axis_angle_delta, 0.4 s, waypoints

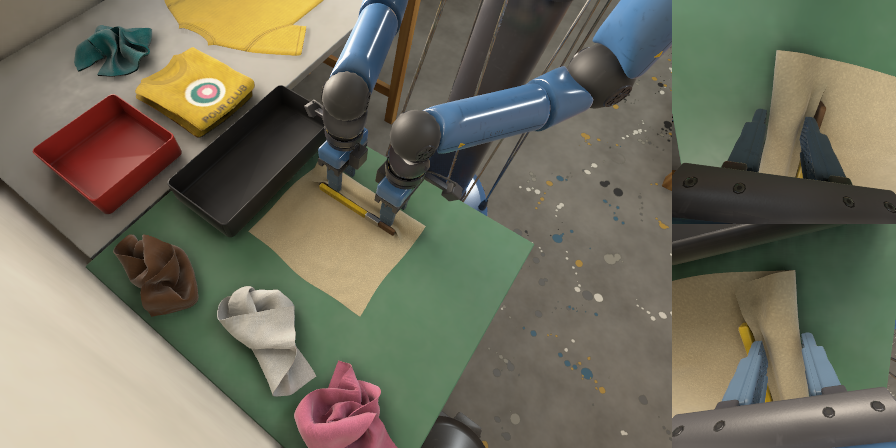R 377 -111 829, 0 0 -100, -100 1 0, 38. L 378 21 828, 1 0 -100, 100 -1 1, 37. Base. Camera 763 158 1503, -38 -28 -88, -60 80 1

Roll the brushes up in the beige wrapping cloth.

right position: -0.1 0.0 0.0; rotation: -0.13 0.98 -0.13 0.2; gripper: 3.0
left position: 0.0 0.0 0.0; rotation: -0.35 0.91 -0.24 0.4; gripper: 2.7
base: -0.1 0.0 0.0
